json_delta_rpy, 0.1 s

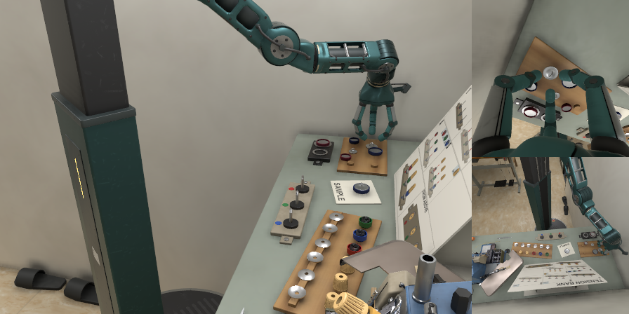R 584 -177 50, 0 0 -100, -73 -68 0, 35, tips 0 -26 153, 22 13 153, -22 13 153. Base. Camera -363 -938 534, 49 76 -42, 83 -56 -4

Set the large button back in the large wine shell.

{"arm": {"grip": 0.23}}
